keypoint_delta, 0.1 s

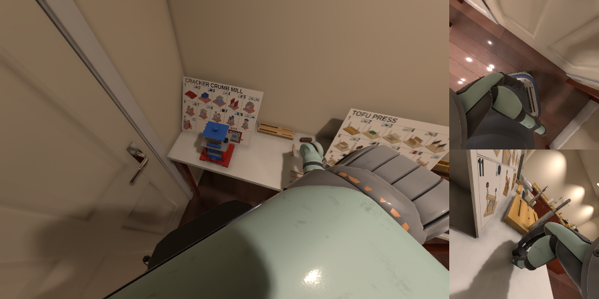R 492 696 282, 19 98 -12, 82 -22 -52, 22, tips 12 21 104, 18 55 106, 4 56 105. L -261 945 -19, 34 51 79, 25 -86 44, 81, tips 13 10 103, 18 -89 104, 3 -90 105. Base. Head -29 57. Camera 1563, 0 84 54, 100 0 0

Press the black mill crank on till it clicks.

R501502500507498494493502502t500502500i500493500m500495500 L500500500t500500500 B500500500
